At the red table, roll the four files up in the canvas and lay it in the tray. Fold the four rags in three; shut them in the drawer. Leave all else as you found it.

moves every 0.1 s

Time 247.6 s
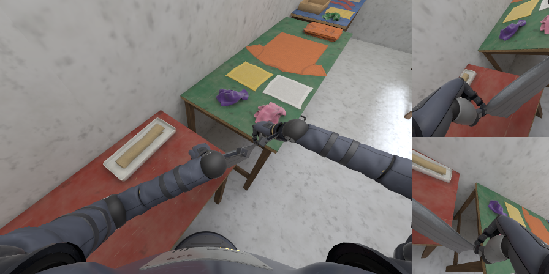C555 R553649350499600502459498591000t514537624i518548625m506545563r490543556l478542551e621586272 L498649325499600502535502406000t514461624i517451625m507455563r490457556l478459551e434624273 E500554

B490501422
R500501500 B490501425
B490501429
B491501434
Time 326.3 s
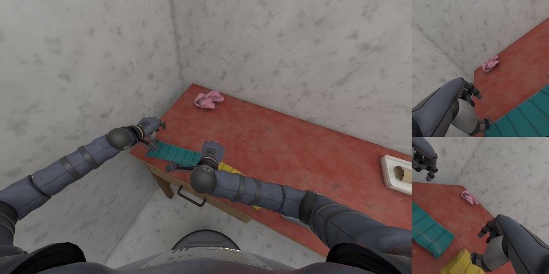C555 R504642327506596527517473595022t515521624i516572625m506544574r490540566l478539559e572621275 L452645358511596526465528411029t515483625i515423625m507456574r490460566l479461560e382599263 E500554

R538493492496492501500e547488494 L538499523497500502500
R538493493495492500500 L538499523497500501500
R538493493495492500500 L538498523497501501500
R536494492495493501500 L537498522497501502500
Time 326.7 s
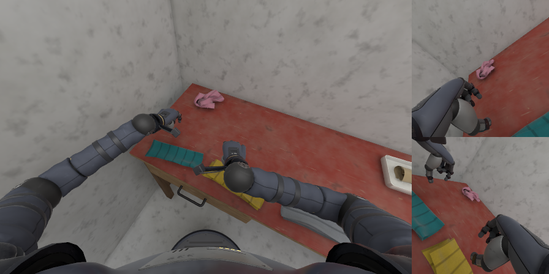C555 R521639323503598520506480598022t515521624i516572625m506544574r490540566l478539559e593615271 L468644368509597521464523410029t515483625i515423625m507456574r490460566l479461560e396604278 E500554

R533494492496493501500 L534498520497500501500
R530494493496494500500e538476490 L531499518497500501500
R526495495497495500500 L525499515498500501500
R520497496498496500500 L519500513499500501500
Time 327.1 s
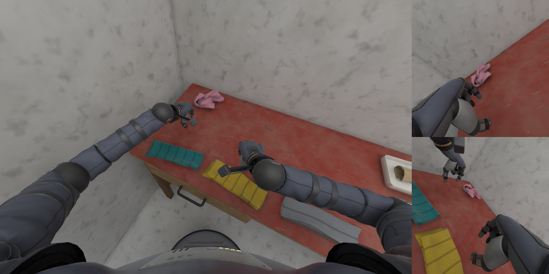C555 R533636320500599516497484599022t515521624i516572625m506544574r490540566l478539559e609605266 L480644376507598517463518409029t515483625i515423625m507456574r490460566l479461560e409604288 E500554

R514498497498497500500 L514500509499500500500e513496512
R509499498498498500500 L509500505
R504500499 L504501503500500500500
hold
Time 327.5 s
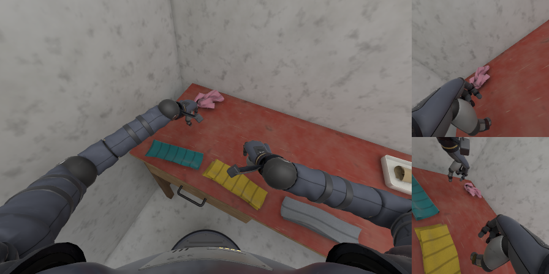C555 R536635319500599513494487599022t515521624i516572625m506544574r490540566l478539559e615601263 L484643378507599516463517409029t515483625i515423625m507456574r490460566l479461560e414603292 E500554

hold
R500501500
B501500500
B508500497
B522500492
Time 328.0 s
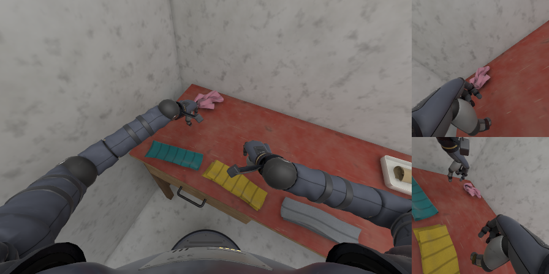C555 R536635320500599514495486599022t515521624i516572625m506544574r490540566l478539559e615601264 L484643379507598516463518409029t515483625i515423625m507456574r490460566l479461560e414603292 E500554

L500502502 B537500487
B549499483
B555499480
B555499481
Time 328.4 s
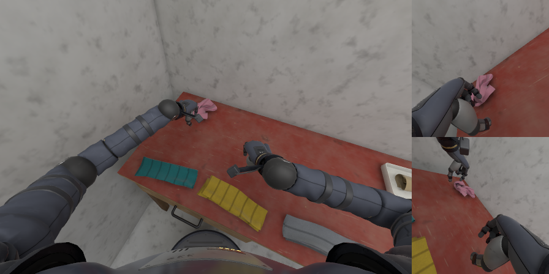C555 R536636319500599513495487599022t515521624i516572625m506544574r490540566l478539559e614601260 L484644377507599516463517409029t515483625i515423625m507456574r490460566l479461560e413603287 E500554

B549499484
B539499486
B526500491
B511500497
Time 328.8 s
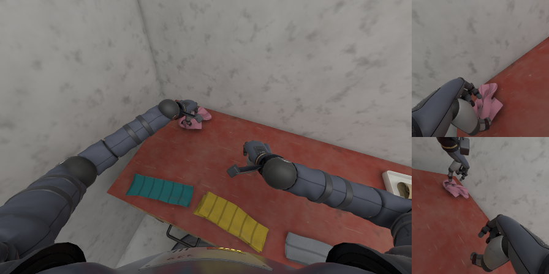C555 R536636319500599513495487599022t515521624i516572625m506544574r490540566l478539559e614601261 L484644377507599515463517409029t515483625i515423625m507456574r490460566l479461560e413603290 E500554

hold
R500499496501500500500
hold
hold
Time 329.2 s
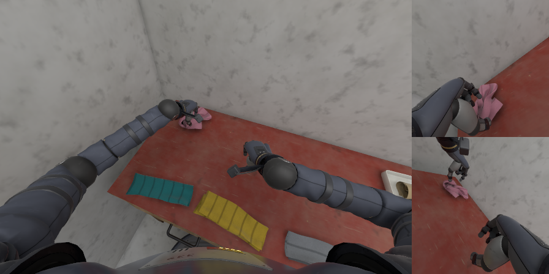C555 R536635320500599514495486599022t515521624i516572625m506544574r490540566l478539559e615601264 L484643378507598516463517409029t515483625i515423625m507456574r490460566l479461560e414603293 E500554

R500502502
hold
hold
hold
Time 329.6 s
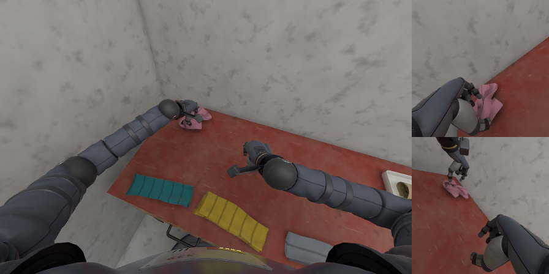C555 R536635320500599514495486599022t515521624i516572625m506544574r490540566l478539559e615601263 L484643378507598516463517409029t515483625i515423625m507456574r490460566l479461560e414603292 E500554

hold
R500502501 L500502501
R500506501e500505500 L500506500e500505500
R500514500e500513500 L500514499e500513500
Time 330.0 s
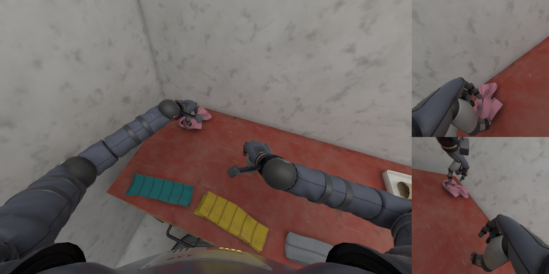C555 R536636320500599514495486599022t515521624i516572625m506544574r490540566l478539559e615600263 L484644378507599516463517409029t515483625i515423625m507456574r490460566l479461560e414603292 E500554

R500521499e500519499 L500521499e500520500
R500525499e500522499 L500525501e501522499
R500526500e500522499 L500526501e501522499
R500523500e500521500 L500523500e500521500
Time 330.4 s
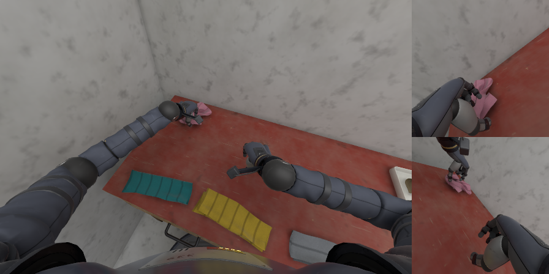C555 R536637319500599514495486599022t515521624i516572625m506544574r490540566l478539559e615600263 L484645378507599516463517409029t515483625i515423625m507456574r490460566l479461560e414603292 E500554

R500516500e500519502 L500516499e499519501
Re500511502 Le499511501
hold
hold
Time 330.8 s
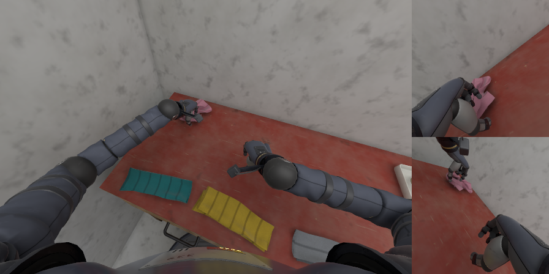C555 R536635319500599514495486599022t515521624i516572625m506544574r490540566l478539559e615601263 L484643378507598516463517409029t515483625i515423625m507456574r490460566l479461560e414603292 E500554

L500502500
hold
Lt500494500i500504500
L501502502499499500500t500488500i500512500
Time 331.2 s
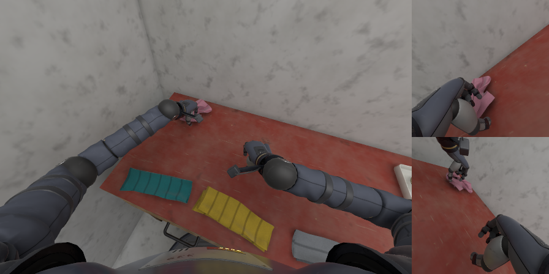C555 R536635319500599514495486599022t515521624i516572625m506544574r490540566l478539559e615601263 L484644378507599516463517409025t515481625i515425625m507456574r490460566l479461560e414603292 E500554

L502503504499497500500t500495500i500507500
L504504508498494501500t501490498i501508498m500500499r500500499l500500499
L505506510497492501500t500497500i500504500m499500500r500499500l500500501
L507507513496491501500t501492498i501509498m500500499r500500499l500500499
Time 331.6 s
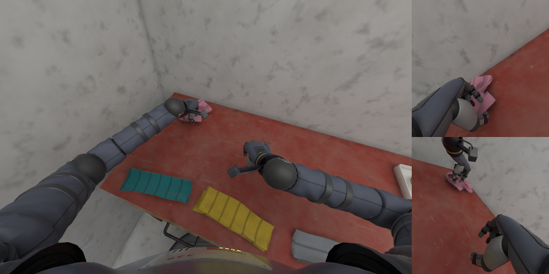C555 R536635319500599514495486599022t515521624i516572625m506544574r490540566l478539559e615601263 L486646382504599512472513405011t515471624i516434625m506456574r490460566l479461560e419604294 E500554

L508508516496490501500t501484495i502518495m500500497r500500497l500500498
L508508517496489501500t500499500i500501500m500500501r500500501l501500500
L508509515496489501500t500493499i500505499m500500499r500500499l500500499
L507507514496490501500t499509503i498489503m500500502r500500502l500500502
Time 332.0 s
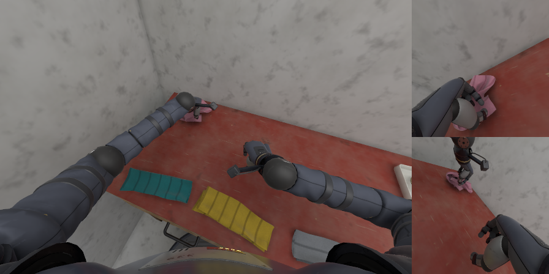C555 R536635319500599514495486599022t515521624i516572625m506544574r490540566l478539559e615601263 L489649388502600506488506401000t516463622i516443623m506456573r490460565l479461558e431602299 E500554

L506507511496491501500l500500501
L504505508498494501500
L503504505499496501500
hold
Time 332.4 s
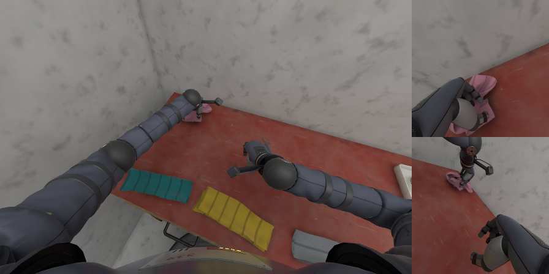C555 R536635319500599514495486599022t515521624i516572625m506544574r490540566l478539559e615601263 L491651391500600502496502400009t515470624i515435625m507456574r490460566l479461560e439599302 E500554

Lt500501500
hold
hold
L498504501
L497506502
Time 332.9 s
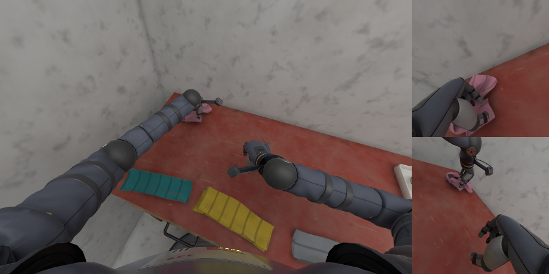C555 R536635319500599514495486599022t515521624i516572625m506544574r490540566l478539559e615601263 L490651392500600503496503400010t515471624i515435625m506456574r490460566l479461560e440599302 E500554

L498508501
L498509501
L498510501
L499510500
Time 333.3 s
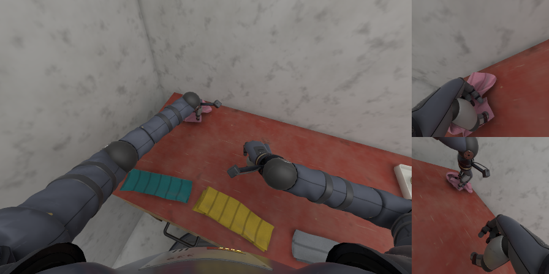C555 R536635319500599514495486599022t515521624i516572625m506544574r490540566l478539559e615601263 L490655392500600503496503400010t515471624i515435625m506456574r490460566l479461560e440600302 E500554

L499510500
L500508500
L500505500
hold
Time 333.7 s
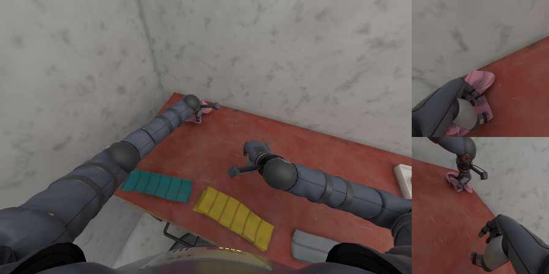C555 R536635320500599514495486599022t515521624i516572625m506544574r490540566l478539559e615601263 L490657392500600503496503400010t515471624i515435625m507456574r490460566l479461560e441600302 E500554

hold
hold
hold
L500502500
hold
hold
hold
L500503500t501501501
hold
hold
L500504500
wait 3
L500504499t500494500i500503501
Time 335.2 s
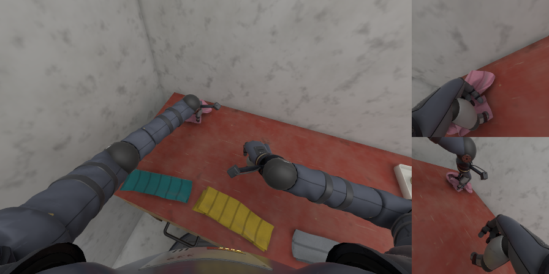C555 R536635320500599514495486599022t515521624i516572625m506544574r490540566l478539559e615601263 L490657393500600503496503400010t515471625i515435625m507456574r490460566l479461560e442600302 E500554

hold
L500504499t501494500i501505500
L499504499t501494500i501507500
L499504498t501494499i501507499
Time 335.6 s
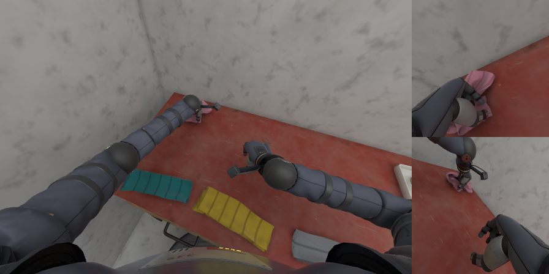C555 R536635320500599514495486599022t515521624i516572625m506544574r490540566l478539559e615601263 L490657392500600503496503400003t514466625i516439627m506456574r490460566l479461560e441601302 E500554

L499505498t501493499i501508499
L499505498t500492499i500504499
L499505497
Lt500492500
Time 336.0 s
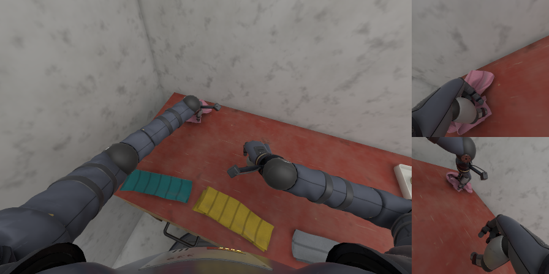C555 R536635320500599514495486599022t515521624i516572625m506544574r490540566l478539559e615601263 L490657392500600503496503400000t514461625i515439627m506456574r490460566l479461560e441601301 E500554

Lt501490496i502514496m500500499r500500499l500500499
L499506499t503482492i504523492m500500497r500500497l500500497
Lt504475488i505529488l501500497
Lm500500497r500500497
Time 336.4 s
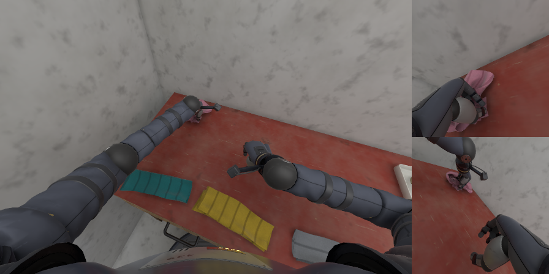C555 R536635320500599514495486599022t515521624i516572625m506544574r490540566l478539559e615601263 L490658391500600503496503400000t514460625i517444626m507456572r490460563l479461557e441601301 E500554

Lm500500497r500500497l501499497
Lm500500497
Lm500500497r500500497
Lm500500497r500500497l500500498
Lm500500497l500500498
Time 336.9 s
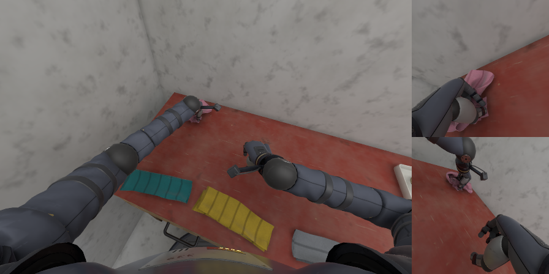C555 R536635320500599514495486599022t515521624i516572625m506544574r490540566l478539559e615601263 L490658391500600503496503400000t514460625i517444626m507456567r490460560l479460554e441601301 E500554

Lm500500497r500499498l500500498
L500501500m500500497l500499498
L499499500r500499499
L499496499m500499498r499499499
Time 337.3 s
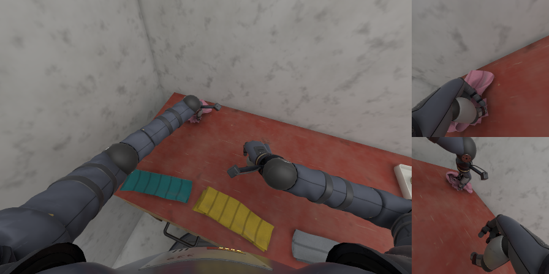C555 R536635319500599514495486599022t515521624i516572625m506544574r490540566l478539559e615601263 L490657391500600503496503400000t514459625i517445626m507456564r491459557l479459551e440601301 E500554

L500491499499500500500l500499499
L501486499r499499499
L501484498r500499499
L501486497r500498499
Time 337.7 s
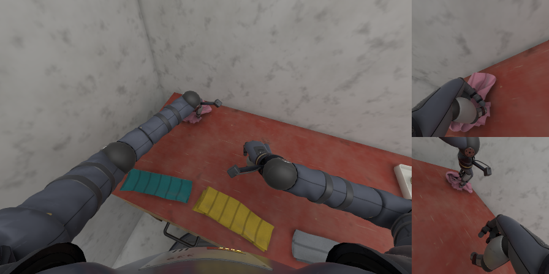C555 R536635319500599514495486599022t515521624i516572625m506544574r490540566l478539559e615601263 L490651390500600502496502400000t514459625i517445626m507455563r490458556l478458551e439600301 E500554

L502486497
L502486497
L502486496
L502486496
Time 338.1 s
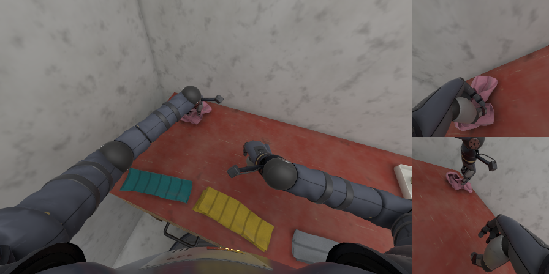C555 R536635319500599514495486599022t515521624i516572625m506544574r490540566l478539559e615601263 L491645389500600502496502400000t514459625i517445626m507455563r490457556l478458550e437600302 E500554

L502486496
L502488497
L502491497
L501494498
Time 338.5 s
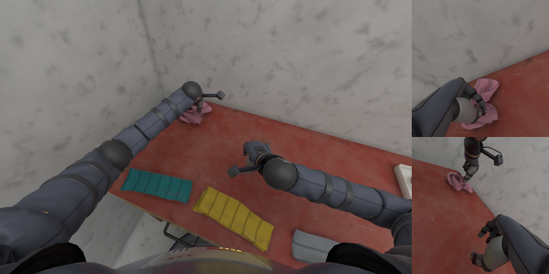C555 R536635319500599514495486599022t515521624i516572625m506544574r490540566l478539559e615601263 L492639387500600502496502400000t514459625i517445626m507455563r490457556l478458550e436599302 E500554

hold
hold
hold
hold
hold
